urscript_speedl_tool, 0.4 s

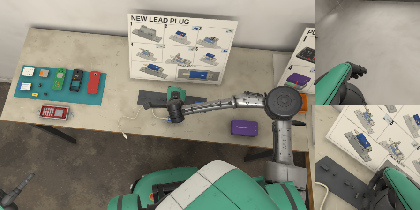R 66 977 337, -1 100 0, 11 0 99, 9, tips 17 30 106, 18 64 108, 7 43 74, -10 40 65, -22 39 60. L -444 765 34, 35 -6 94, 89 35 -30, 96, tips 15 12 123, 21 -106 124, 4 -106 125, -13 -107 122, -28 -104 102. Camera 1012, 1 95 31, 100 -1 0

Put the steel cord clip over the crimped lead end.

speedl(in_tool([0.008, 0.002, 0.016, 0.00, 0.00, 0.05]), a=5) # right
rq_move(232) # right
set_thumb([0.000, 0.000, 0.000]) # right
set_index([0.000, 0.000, 0.000]) # right
set_middle([0.000, 0.000, 0.000]) # right
set_ring([0.000, 0.000, 0.000]) # right
set_little([0.000, 0.000, 0.000]) # right
speedl(in_tool([0.000, 0.000, 0.000, 0.00, 0.00, 0.00]), a=5) # left
rq_move(0) # left
set_thumb([0.000, 0.000, 0.000]) # left
set_index([0.000, 0.000, 0.000]) # left
set_middle([0.000, 0.000, 0.000]) # left
set_ring([0.000, 0.000, 0.000]) # left
set_little([0.000, 0.000, 0.000]) # left
